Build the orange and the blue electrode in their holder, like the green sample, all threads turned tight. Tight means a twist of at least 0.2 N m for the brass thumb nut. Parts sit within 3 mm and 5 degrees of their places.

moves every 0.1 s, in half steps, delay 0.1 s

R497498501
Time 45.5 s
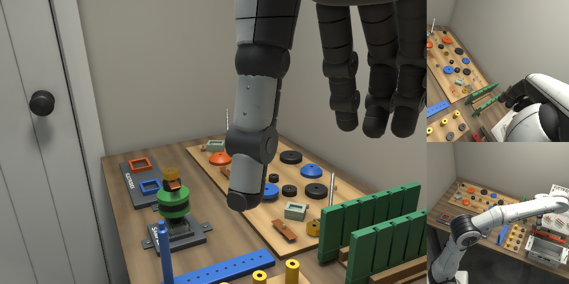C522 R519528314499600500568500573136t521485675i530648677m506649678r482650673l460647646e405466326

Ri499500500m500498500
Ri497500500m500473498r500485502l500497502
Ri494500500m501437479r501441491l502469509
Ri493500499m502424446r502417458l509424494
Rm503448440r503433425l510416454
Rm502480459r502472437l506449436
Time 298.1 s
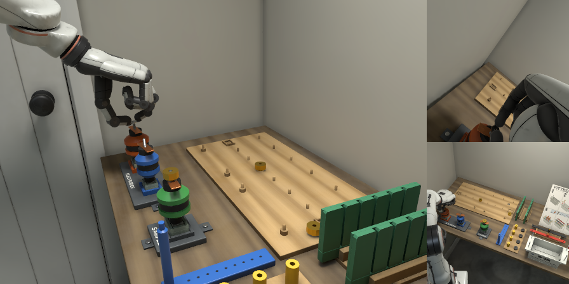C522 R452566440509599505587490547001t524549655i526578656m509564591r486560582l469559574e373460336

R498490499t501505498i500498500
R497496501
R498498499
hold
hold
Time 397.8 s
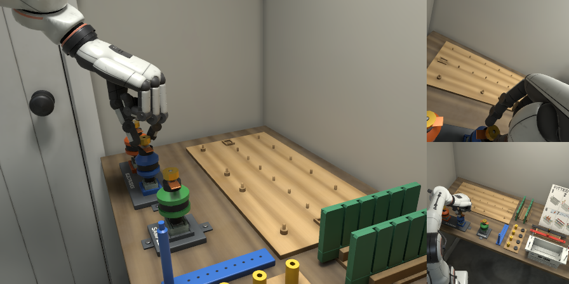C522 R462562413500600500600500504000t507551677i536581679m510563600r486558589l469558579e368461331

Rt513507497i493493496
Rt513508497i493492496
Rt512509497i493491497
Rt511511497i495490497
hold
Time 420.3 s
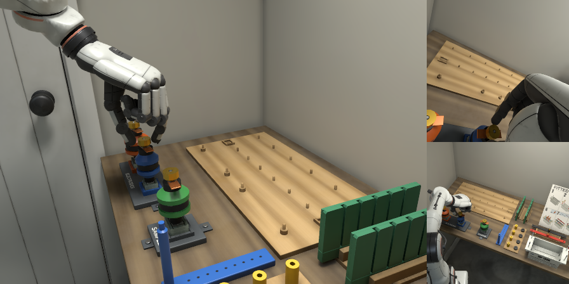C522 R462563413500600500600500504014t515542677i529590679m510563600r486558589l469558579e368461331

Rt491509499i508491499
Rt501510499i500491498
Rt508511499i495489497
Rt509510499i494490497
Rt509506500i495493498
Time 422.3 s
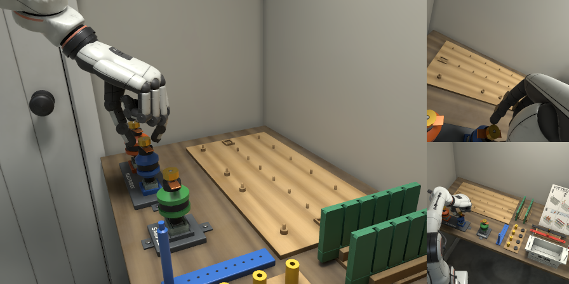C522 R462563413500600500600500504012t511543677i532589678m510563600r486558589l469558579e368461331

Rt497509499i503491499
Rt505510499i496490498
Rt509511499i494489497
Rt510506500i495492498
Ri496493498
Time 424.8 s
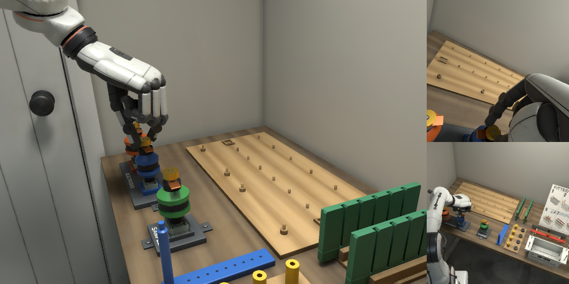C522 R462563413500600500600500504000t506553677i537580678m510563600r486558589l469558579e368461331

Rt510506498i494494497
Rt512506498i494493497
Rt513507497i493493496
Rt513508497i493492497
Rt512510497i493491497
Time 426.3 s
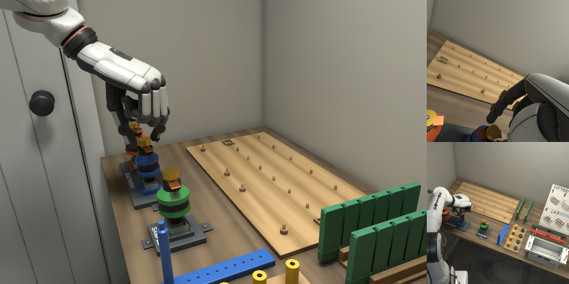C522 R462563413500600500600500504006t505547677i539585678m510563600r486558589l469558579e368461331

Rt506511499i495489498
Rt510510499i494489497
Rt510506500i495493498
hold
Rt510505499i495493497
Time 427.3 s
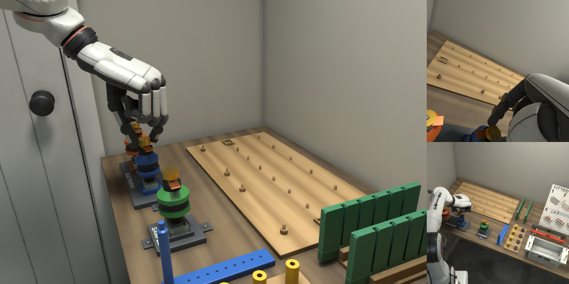C522 R462563413500600500600500504005t513547677i532584679m510563600r486558589l469558579e368461331

Rt508510497
Rt500499499i499502499
Rt498497500i502504500
Rt497497500i502504500
Rt495499500i505501500
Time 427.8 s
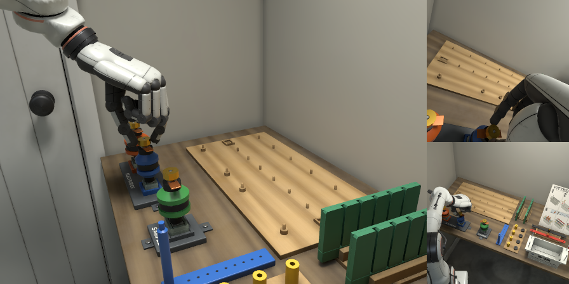C522 R462563413500600500600500504010t515544677i529589678m510563600r486558589l469558579e368461331

Rt491503500i507497500
Rt489506500i509494500
Rt492507500i508494500
Rt498507500i502493500
Rt505509499i497491498
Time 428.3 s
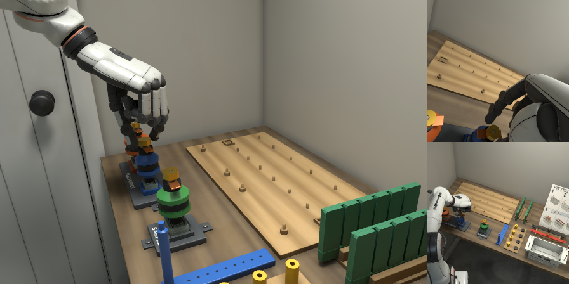C522 R462563413500600500600500504004t503548677i540584678m510563600r486558589l469558579e368461331

Rt509511498i493489497
Rt510506499i495492498
Rt509505500i496493498
hold
hold
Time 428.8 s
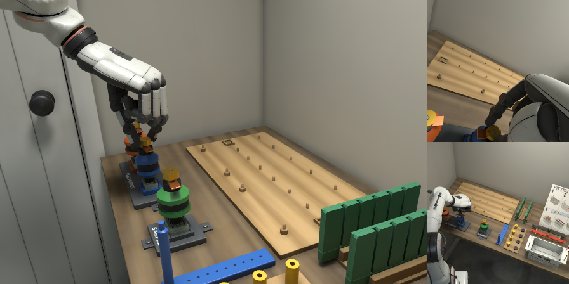C522 R462563413500600500600500504000t506552677i537580678m510563600r486558589l469558579e368461331

hold
Rt508507499
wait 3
Rt506509499i497491497
Rt502505499i499496498
Rt497499500i502501500
Rt496497500i503504500
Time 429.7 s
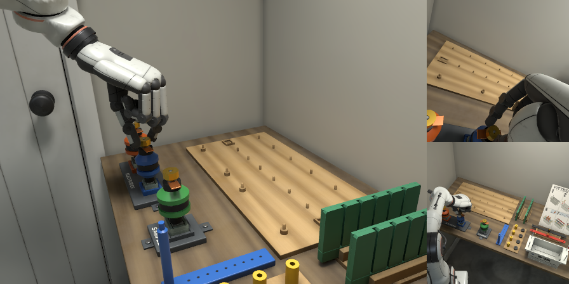C522 R462563413500600500600500504000t506552677i537580678m510563600r486558589l469558579e368461331

Rt501495500i500506500
Rt507492500i493508500
Rt514492500i487507500
Rt514494500i486505500
Rt498501500i501500500
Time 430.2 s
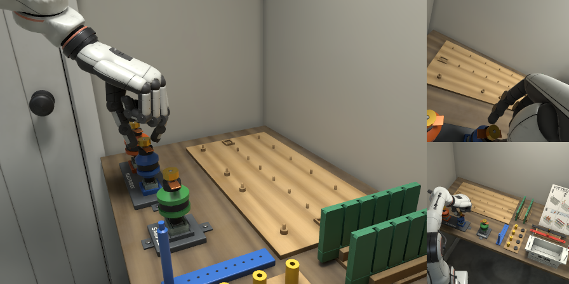C522 R462563413500600500600500504009t509545677i534588678m510563600r486558589l469558579e368461331

Rt503500500i497501500m499499504r500500503l500499502
Rt505499500i496501500m499499506r500498504l501498504
Rt507498500i495501500r500499504l501498504
R499488497i497500500l500500502
R499476497l500500502
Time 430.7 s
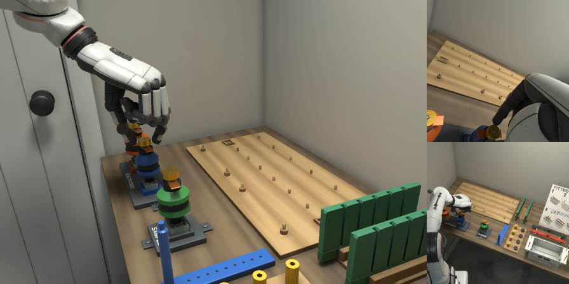C522 R462563413500600500600500504014t521541677i523592678m509562605r486557593l470556583e368461331

R500470500
R500474500
R500484500
hold
hold
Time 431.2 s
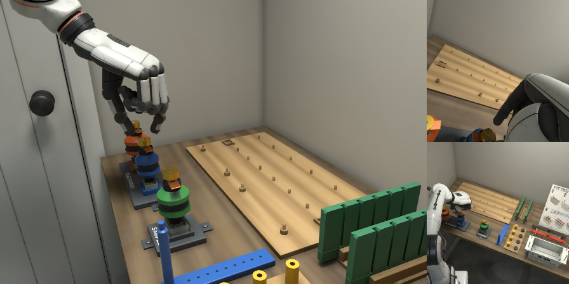C522 R462557413500600500600500504014t521541677i521592678m509562606r486557593l470556585e367461329

hold
R501498498t500496501i501506501m499500503
Rt499481503i502518503m498504525
Rt500467503i506537503m497530557
Rt500454498i507539499m499561561
Rt501466496i509532495m501572541
Rt500478495i507516496m502548513
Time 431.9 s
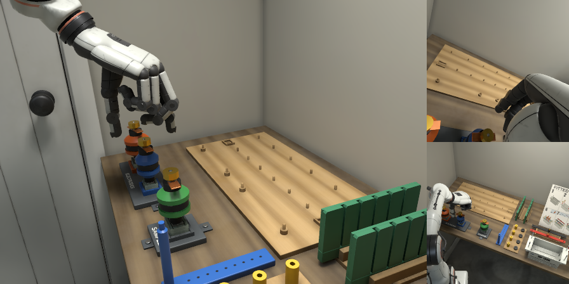C522 R462557413500600500600500504084t521506680i527630682m506593665r486557593l470556585e367461330

Ri504513497m502527502
Rt500496499i501510497m501513499
hold
R498500499500498500500t500507501i500498500m500498499
R500500500500486500500t500512501i500490501m500491500
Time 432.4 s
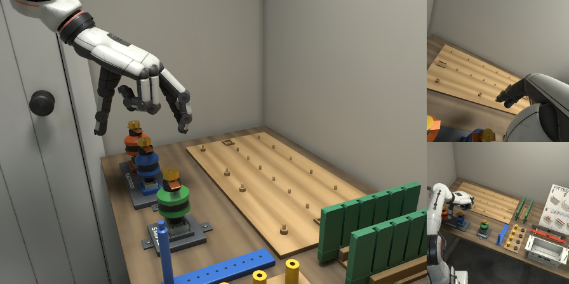C522 R462557413500600500600500504136t521484675i533648677m509648678r486557593l470556585e367461330

R501500498500474500500t500513501i500486501m500487500
R501500496502466501500t500513500i500488500m500487500
R499500497502466501500t500513500i500489500m500488500
R501498498503466499500t500512500i500489500m500488500
R501500498503466499500t500513500i500489500m500488500
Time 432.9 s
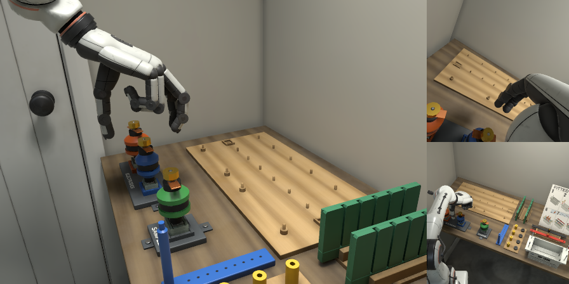C522 R462557412499600500596501528104t521505677i533630678m509631678r486557593l470556585e363462327

R502500497504466501500t500511500i500489500m500488500
R502500497503466502500t500510500i500489500m500488500
R502498497502466501500t500509500i500489500m500488500
R503500499503466499500t500509500i500488500m500488500
R503500499503466499500t500509500i500488500m500488500
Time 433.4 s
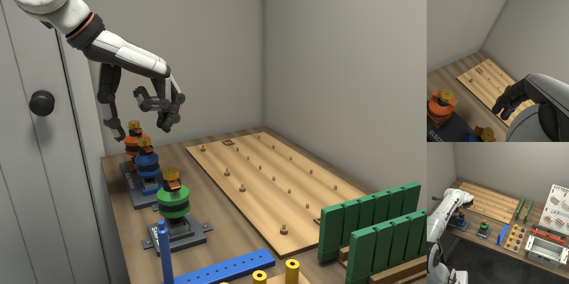C522 R462558412498600501582501558067t521522677i533611678m508611678r486557593l470556585e361462329

R501500498502466501500t500509500i500487500m500488500
R501500498502466501500t500509500i500494500m500495500
R501502498503466502500t500509500i500495500m500495500
R502502497503464502500t501508498i500493498m500495498r500500499l501500499
R502502497502464501500t500499500i500498500m500499500r500500501l501500500
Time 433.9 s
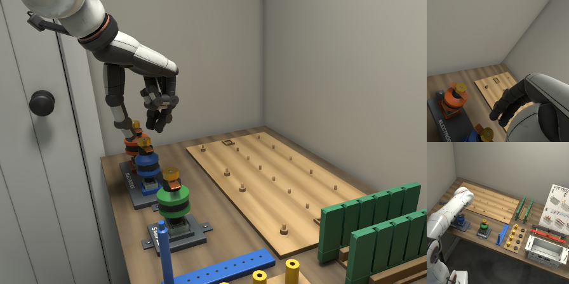C522 R462558412497600502559500581038t521536677i533596678m508596678r486557593l470556585e363461333

R501502498502466501500t500503500i500498500m500499500r499500500
R500500500502466501500t501519495i499492498m500492498r500501497l500500497
R501500498501466503500t500501500i500500499m501500500r500501500l500500499
R501500498501464503500i501504500r500500501l500500501
R501502498502464501500i501506502
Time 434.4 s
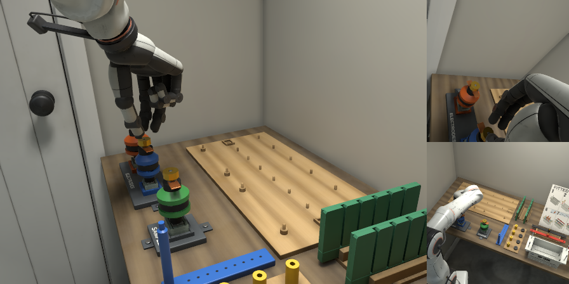C522 R462558412496600503529499596017t522550674i533587676m509589676r486558592l470556583e372460338

R501504498502466501500m500501501
R501502498501466503500
R501502498501466503500
R501502498501466503500
R501502498501468503500
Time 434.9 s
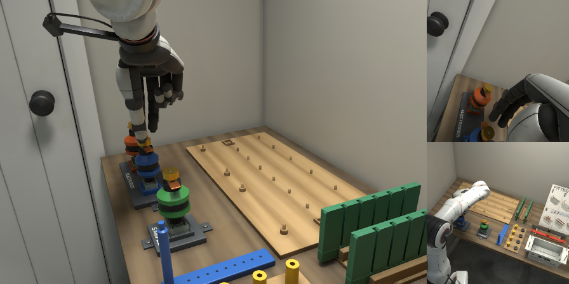C522 R463559412494600503496497600033t521540676i534594678m509594678r486557594l470556585e383460342

R500504500501478503500
R498506499
R498508499
R498506499
R498506499
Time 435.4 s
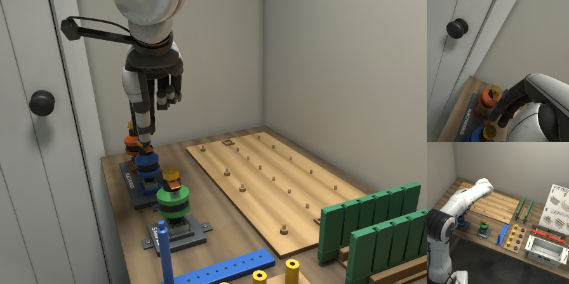C522 R463560412492600502480496598033t521539676i534594678m509594678r486557594l470556585e389461345

R498508499
R501508498
R501508498
R500506500
R498506499
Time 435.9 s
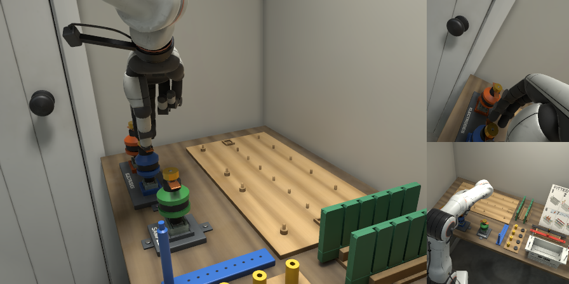C522 R463562412492600502480496598033t521539676i534594678m509594678r486557594l470556585e390462345

R498504499
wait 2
R498498499
R497498501
R497498501
hold
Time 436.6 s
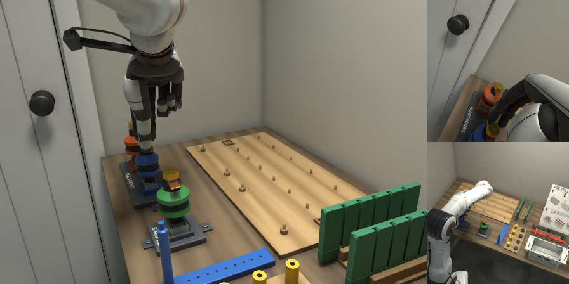C522 R463563412492600502480496598033t521539676i534594678m509594678r486557594l470556585e390462345

hold
Rt500505500i500494500m500495500
Rt500510500
Rt500504500i500494500m500495500
Rt500503500i500494499m500495500
Rt500499500i500498499m500499500
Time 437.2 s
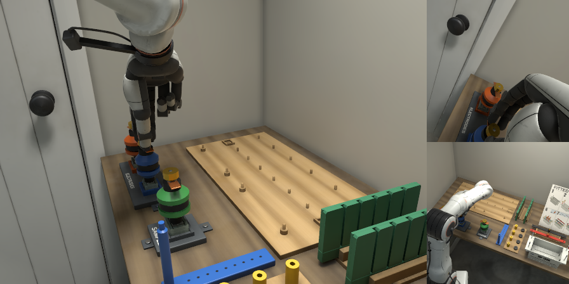C522 R463563412492600502480496598021t521546676i534588679m509588678r486557594l470556585e390462345

Rt501515496i498493497m499494497r500500498l501500498
Rt503526491i497488496m499490495r500500496l501500496
Rt503528490i497486496m499489495r500500496
R498498499501510498500t504531488i497483494m499487494r500500496l501501496
R498496499501524498500t504531487i497481493m499486493r500500496l501501496
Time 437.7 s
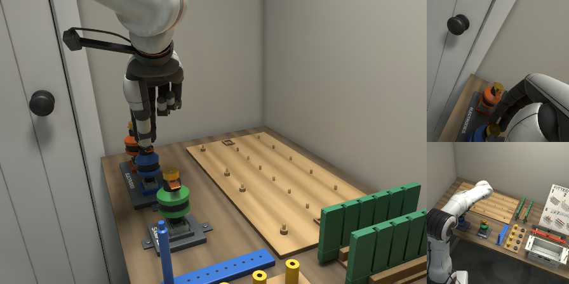C522 R463563412492600502481496598015t521550675i534587678m508585677r486557590l470556581e390462345

R498496496500534500500m500487494r500501496
R498498496500538500500t505532487i497480493m500487494r500501496l500501497
R497498498501540498500t506535485i496478492m500485493r500501496l500501497
R497496498501540498500t506538483i495477491m500484492r500501496l500501497
R497496498499538497500m500485493r500501497l500501497
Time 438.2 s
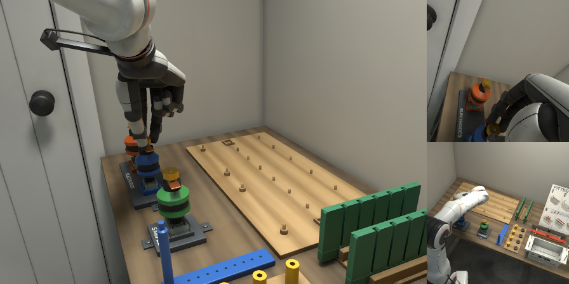C522 R462563412493600505515496599013t520551675i535586678m508583676r486558583l470558575e380460341

R497496498499538497500t506534485i495478491m500486493r499501497
R497496498501538498500t506533486i496479492m500487494r499502498l500501498
R498496499501536498500t506531487m500488494
R498496499500538500500t505530488i496480493m499488495r500502499
R497496498500538500500t505529488i496481493m499489495
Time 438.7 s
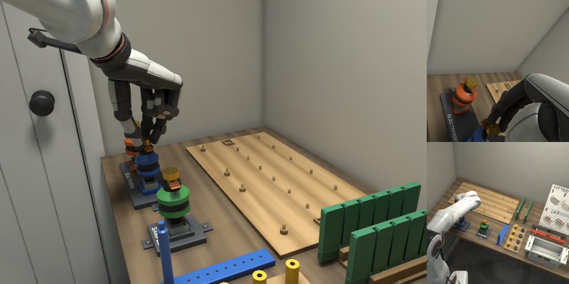C522 R462563412495600507549496587013t521551675i535587678m509584676r486560580l469559572e368460336

R496498499498538499500t505528489
R496498499499536497500t505527489
R498498499499534497500m500490496
R498498499500532500500
R497498501500532500500
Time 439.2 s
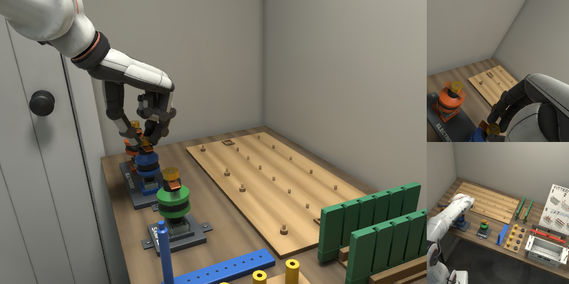C522 R462563412498600508576497565013t521551675i535587678m508584676r486561579l469559572e361462331

R497498501500530500500
R497498501500530500500
R499498502500526500500
R500498500500518500500
R500498500500512500500
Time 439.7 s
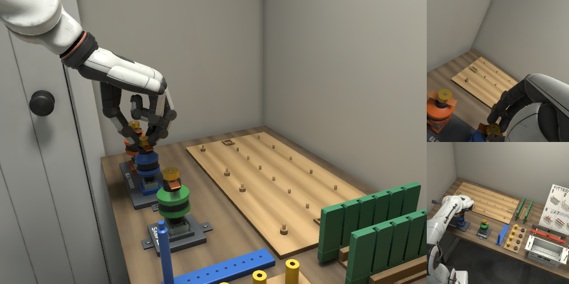C522 R461563412500600508590496543013t521551675i535587678m508584676r486561579l469559572e359462327

Rt505525491m500491496
Rt504518494i496485495m501494498r499501499
Rt504517494m501495498
hold
R501498498t502511497i498491497m500497499
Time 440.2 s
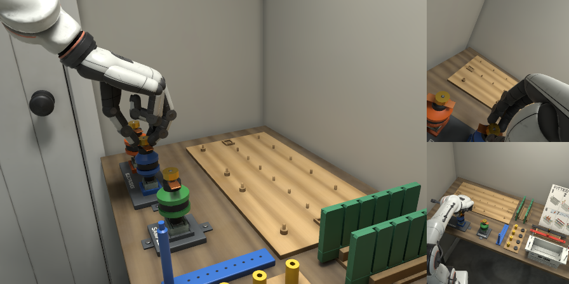C522 R461563412501600508591496540014t521550675i534587678m509584676r485561579l469559572e360462326

R501498498500496500500t500502500i500498500m500499500
R501496498500492500500t499500500i500501500m500501500
R501496498500492500500t500500499i500502500m500502500
R501498498500488500500t500499499i500502499m500502499
R499498497500480500500t500498500i500502500m500503500
